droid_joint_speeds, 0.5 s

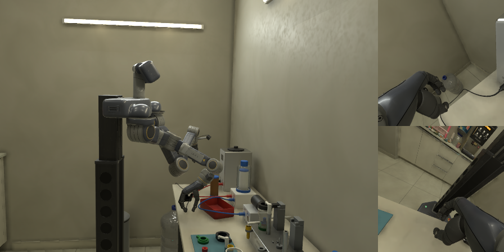R joints -63 72 110 90 -96 -102 152, 305 -158 76, -3 -12 -99, -100 3 2, 23, tips 15 28 124, 24 66 126, 7 66 125, -10 40 66, -21 40 59. L joints -21 36 69 116 -55 -89 20, 322 472 177, 0 0 -100, 4 -100 0, 24, tips 15 -27 125, 24 -66 125, 6 -66 125, -10 -40 66, -21 -39 59. Torso joints 594. Base. Camera 332 -1584 622, -2 99 -10, 100 3 2

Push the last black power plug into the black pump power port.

[0.02, -0.01, 0.00, 0.00, 0.00, 0.01, -0.03, 0.76, 0.000, 0.000, 0.000, 0.000, 0.000, 0.000, 0.000, 0.000, 0.000, 0.000, 0.000, 0.000, 0.000, 0.000, 0.000, -0.03, -0.01, -0.01, 0.02, -0.02, -0.01, 0.02, 0.75, 0.000, 0.000, 0.000, 0.000, 0.000, 0.000, 0.000, 0.000, 0.000, 0.000, 0.000, 0.000, 0.000, 0.000, 0.000, 0.000, -0.030, 0.234, 0.000]
